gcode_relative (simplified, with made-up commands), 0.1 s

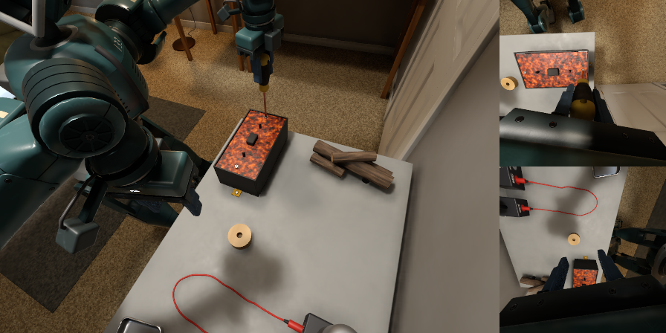R 403 -288 300, -1 6 -100, -100 -10 1, 55. L 456 112 248, -1 1 -100, 46 89 0, 32. Base. Camera 587 -409 628, -22 52 -82, 97 23 -11

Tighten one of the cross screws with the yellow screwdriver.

T2 G91 G1 X0.0 Y0.0 Z0.0 A0.0 B0.0 C0.0 S0.0
